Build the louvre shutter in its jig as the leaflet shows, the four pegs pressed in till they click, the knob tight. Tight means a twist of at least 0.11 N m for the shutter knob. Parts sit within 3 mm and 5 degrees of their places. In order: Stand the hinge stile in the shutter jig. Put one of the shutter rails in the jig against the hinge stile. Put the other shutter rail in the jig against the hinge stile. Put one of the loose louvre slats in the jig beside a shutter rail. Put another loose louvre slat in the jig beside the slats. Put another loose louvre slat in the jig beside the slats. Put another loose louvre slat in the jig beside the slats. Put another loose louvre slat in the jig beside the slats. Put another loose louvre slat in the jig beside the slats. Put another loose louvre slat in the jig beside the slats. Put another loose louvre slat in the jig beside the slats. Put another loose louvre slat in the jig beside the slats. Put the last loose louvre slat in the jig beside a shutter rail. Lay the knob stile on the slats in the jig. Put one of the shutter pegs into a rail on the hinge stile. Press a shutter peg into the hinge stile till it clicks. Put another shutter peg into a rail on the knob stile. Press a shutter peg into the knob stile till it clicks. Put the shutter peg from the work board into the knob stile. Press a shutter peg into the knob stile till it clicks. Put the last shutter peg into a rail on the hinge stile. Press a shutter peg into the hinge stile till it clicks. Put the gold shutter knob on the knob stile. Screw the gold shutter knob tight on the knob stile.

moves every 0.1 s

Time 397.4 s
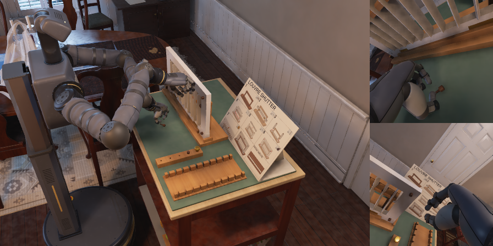C538 R493707560532594512588466534013t514537624i523556625m504574625r490541566l479539559e439686468 L463786612500600500446500416008t517470607i518437608m506457574r490460566l479461559e414721661

hold
L500503500500497500500
L499507500500495500500
L499508500500495500500
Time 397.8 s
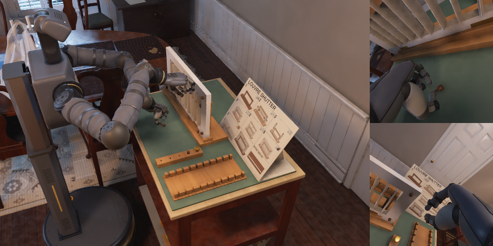C538 R493707560532594512588466534013t514537624i523556625m504574625r490541566l479539559e439686468 L463788612500600500450500414008t517470607i518437608m506457574r490460566l479461559e414722660

L500508500500495500500
L500511500
L499513500500499500500
L499511500
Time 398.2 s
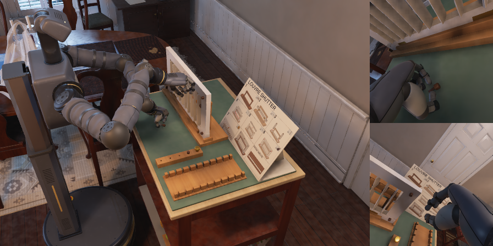C538 R493707560532594512588466534013t514537624i523556625m504574625r490541566l479539559e439686468 L463792612500600500453500412008t517470607i518437608m506457574r490460566l479461559e413725658

L500508500
hold
L500502500
hold
